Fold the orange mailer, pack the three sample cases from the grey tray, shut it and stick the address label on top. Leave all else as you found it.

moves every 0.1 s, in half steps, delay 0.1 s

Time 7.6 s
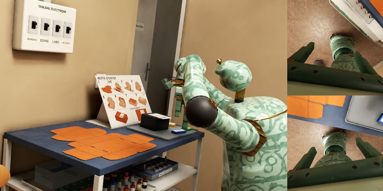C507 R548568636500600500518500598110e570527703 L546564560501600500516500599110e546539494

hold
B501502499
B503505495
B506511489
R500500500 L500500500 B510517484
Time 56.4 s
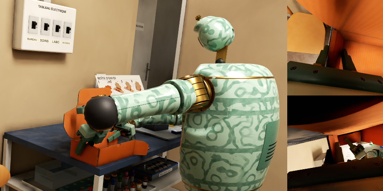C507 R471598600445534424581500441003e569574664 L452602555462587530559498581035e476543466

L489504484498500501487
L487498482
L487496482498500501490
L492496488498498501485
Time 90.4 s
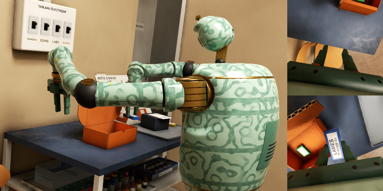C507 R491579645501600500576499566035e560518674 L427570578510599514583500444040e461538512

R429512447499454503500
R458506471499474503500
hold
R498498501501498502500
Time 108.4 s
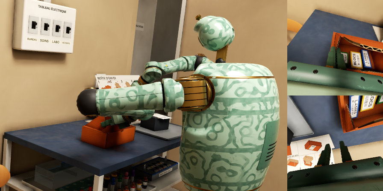C507 R486567657457586528445500417041e572508679 L465583599426547548555501584002e462545515

R403546458492500488525 L503512498508500512500
R404554450494500492500 L503506498505500507500
R407558447497500495509
R419562454498500497500
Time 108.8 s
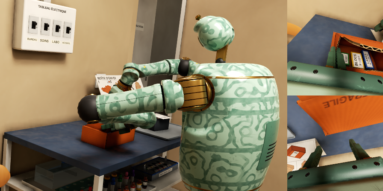C507 R466577649465591523445500417085e553514667 L466585598423539550554501584002e463550515

R433566459
R455568470
R476564483
R490550492 L503500501
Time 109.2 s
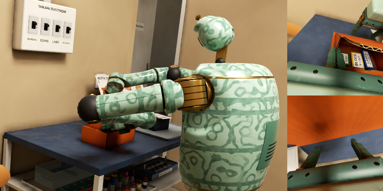C507 R454590642467592522445500417085e540525654 L466586598423540550554501584002e463550515

R498536497 L503500501501500502516
R500518500 Le497496502
hold
hold
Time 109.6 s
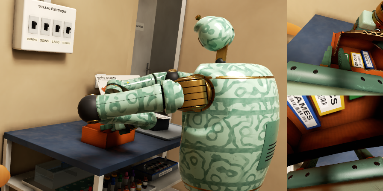C507 R453596642466591522445500417085e538530651 L466586598423539550554501584018e463550516

L503498498
L523486484
L536476470498500497500
L498470458486500480500e486458456
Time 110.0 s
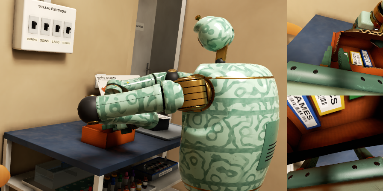C507 R453596642466592522445500417085e538530651 L469584596423539550555501584018e463551515

L450468449474500462500
R497508499 L443468439467500450500
R496514501503498505500 L473474436465500446509
R497520502505500507500 L515480441466500448500
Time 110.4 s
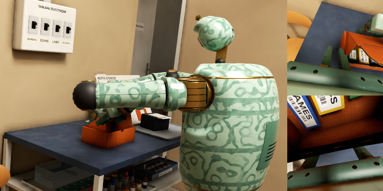C507 R452597642466591522445500417085e538531651 L462578585438567540555501584023e461538502

R493520505506500508500 L548484457469500451517
R492520506506500508500 L574484502471500454500
R492520506506500508500 L586484547470498457513
R493516505505500507500 L586488574476498468500
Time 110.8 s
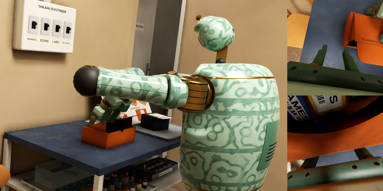C507 R451599643463589525445500417085e538533651 L473575581465591524555499583056e461526499

L577496580484500480509
L568504577493500490500
R498504501 L558510574498500494504
L546516566
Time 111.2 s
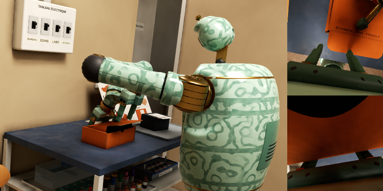C507 R451600643461589526445500417085e538534651 L488574597477596514555501584070e462518525

L533516555
L517510532500502500500
L505504511
L498502501
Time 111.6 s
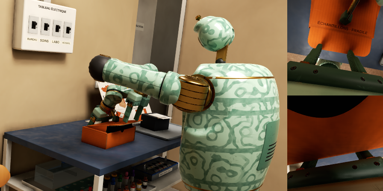C507 R451600643461589525445500417085e538534651 L494577606478597513555501583070e465519538

hold
hold
R498506501502498503500 L501510502500498500500
R497508502502496503500 L504524502
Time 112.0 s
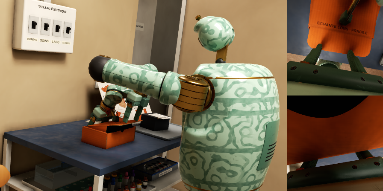C507 R451600643461588525445500417085e538534651 L494577606478597514555501583070e465519538

L505538504500498500500
L505546504500498500500
L504554502
L503558501e499548503
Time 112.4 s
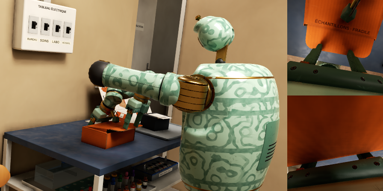C507 R450601644460588525446500416085e538534651 L495585607478597513554501584070e466523540

L498558501e500552500
L495556503
L489554505
L487554506
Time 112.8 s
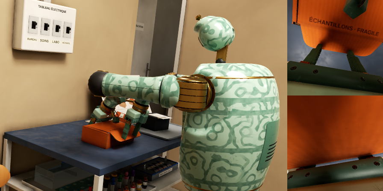C507 R450601644460588526446500416085e538534651 L495596607478597513554501584070e466532540

L487548506
L489542505
L489530505
L490514507502500499500
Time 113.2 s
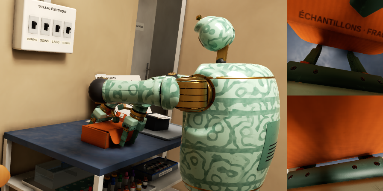C507 R450601644460588526446500416085e538534651 L493605608478597512554501584070e466539540

R502498496 L492492506
R504496495500498500500 L492480506
R505494494499498498500 L488468508
R507492493498498497500 L488460508
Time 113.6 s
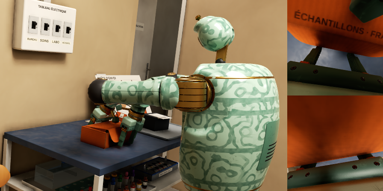C507 R450601644460588525446500416085e538534651 L491604609478597513553501585070e466539540

R510490493498498494500 L490454507502500503500
R512488492498500494500 L493450505503500505500
R510486490498500497500 L493450505505500507500
R510484490498498497500 L492454506506502508500
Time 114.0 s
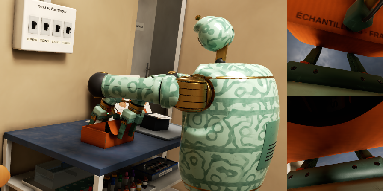C507 R452599643464590523446500416085e538532651 L490595610477596514553501585070e466534540

R510486493498498497500 L485464510506502508500
R507488495 L477474513506500508500
R507488495 L471484518507500510500
R507488495 L466492521507500510500
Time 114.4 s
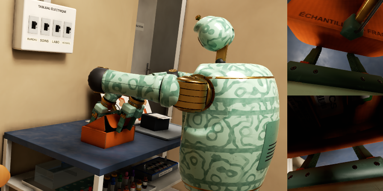C507 R453596642466592521447500415085e539530652 L487589612472594517553500585070e466529540

L468498520
R501502497 L473504517
R497514499 L479514512e501522502
R494524499502500503500 L481526508
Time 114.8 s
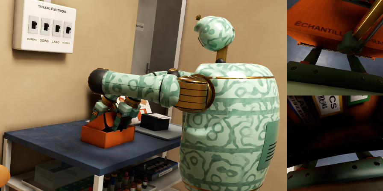C507 R453594642466592521447500415085e539529652 L482590615470593520554500584070e466530540

R492530503503500505500 L485534506
R486538505507500507500 L486538505
R484542509508500509500 L496530501
R486540507508498509500 L504516495
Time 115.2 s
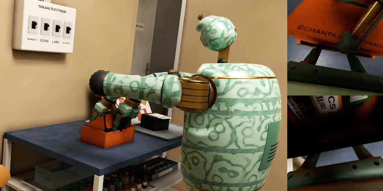C507 R453596642464591521446499416085e538531651 L482590615468592521554499584070e466532540

R490530507510498508500 L513500486496498498500
R493518505509498506500 L521484481494498495500
R495514503509498506500 L530472479494498492500
R497510502 L532472480495500493500
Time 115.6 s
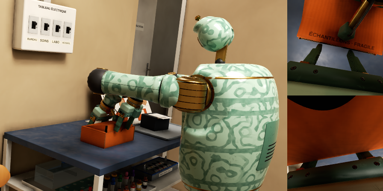C507 R450600643461589524446499416085e538534651 L486589612471594518554500584070e465530540

R498510501505498504500 L520484486497500495500
hold
hold
hold
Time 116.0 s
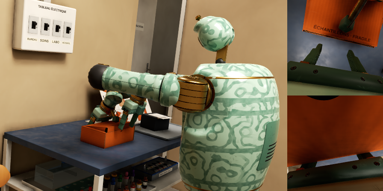C507 R450600644460588525446499416085e538534651 L490586610474595516553500585070e465526539

R502476506492498496497
R506444513482498488481
R521410530482500478500
R539400539487502470492 L502494499500500500477
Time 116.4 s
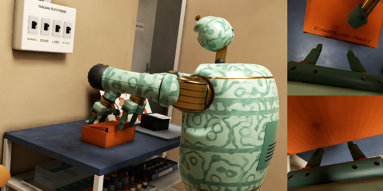C507 R451593645465592517446495416066e539531653 L490586610474595516553500585070e465526539

R560412544496498476500 L495472493495502493500
R575438545503490491496 L486452487493504486462
R591460544513476505500 L476456487495506479500
R598472536521462517500 L469474490501504477477
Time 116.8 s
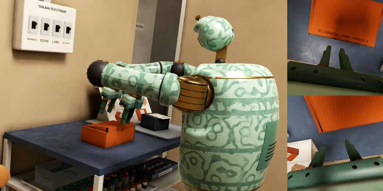C507 R464578654475596515450500414054e545519660 L488579609481597514555499583023e465523537

R606480534532448524500 L458488492509504472500
R614482535537440528495 L448492495520506466500
R615486542538440527500e656488570 L456496496519504475500
R607488552537442525496 L479498498
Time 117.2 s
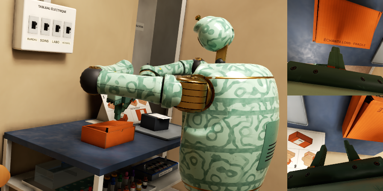C507 R486574662452584523483516403049e571513680 L478577607502597523556480580000e461529525

R600490567534444525500 L498498501503500498500
R596492579532446524497
R594494576532446524500
R590496564530448526496
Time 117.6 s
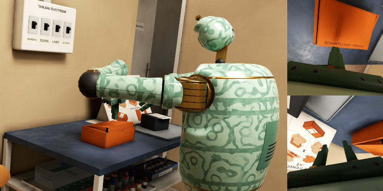C507 R506572677429568518516540410042e607518689 L477576607505597526556476580000e461531522

R587496544528454522500 L494502502
R580498520523462518500 L487508506
R574500505520466515500 L481510511e502516510
R572502501519468514496 L482512513
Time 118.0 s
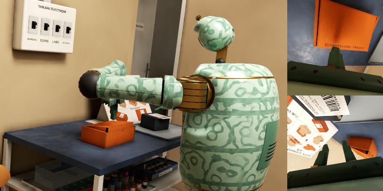C507 R524571684416554505534559427038e638528682 L475578608505597526556476580000e461532522

R574502502519468514500 L487520509
R576504501516470513500 L495528503
R577506498516470513500 L498532501
R570506495516472513500 L497534499
